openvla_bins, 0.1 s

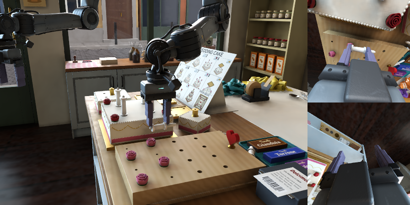R -536 -80 975, 0 95 32, -88 -15 45, 94. L 13 54 789, 0 95 32, 94 -11 31, 44. Base. Camera 1182, 0 -95 -32

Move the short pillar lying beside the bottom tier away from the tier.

128 128 128 128 128 128 255 132 128 127 128 114 123 92 128 128 128
